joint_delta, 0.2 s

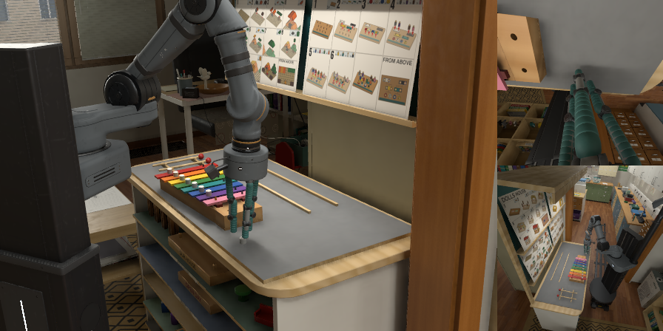R joints 23 65 40 127 -3 22 -109, 216 -329 48, 1 10 -100, 22 -97 -9, 28. Torso joints 766. Base. Camera -840 -883 586, 85 43 -31, 44 -90 -4

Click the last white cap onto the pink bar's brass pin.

R463535484540497420525500
